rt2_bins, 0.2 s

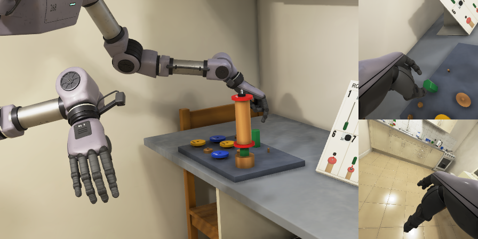R 307 -393 229, 24 -2 -97, 28 -96 9, 96, tips 15 -12 123, 26 105 124, 5 106 125, -16 106 122, -40 102 103. L 498 561 118, 0 0 -100, -95 -31 0, 22, tips 15 -21 124, 23 -73 126, 5 -44 74, -11 -40 66, -27 -37 59. Base. Camera 702 -1442 623, -22 95 -24, 97 21 -7

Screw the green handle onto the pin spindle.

0 128 128 128 128 128 128 0 128 128 128 128 128 128 128 128 128 128 128 128 128 128 128 128 128 114 128 128 126 195 128 128 128 128 128 128 128 128 128 128 128 128 128 128 128 128 128 128
